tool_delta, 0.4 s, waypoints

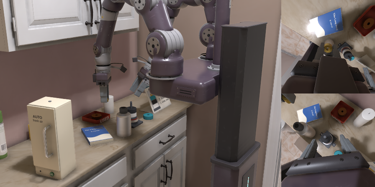R -31 449 1537, -55 82 -16, -28 -1 96, 75. L -164 435 1380, 1 100 -1, 10 1 100, 27. Base. Camera 614, 0 29 96, 100 1 0

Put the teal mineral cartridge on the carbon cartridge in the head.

R425533493492500513500 L500500500499500499494 B500500500
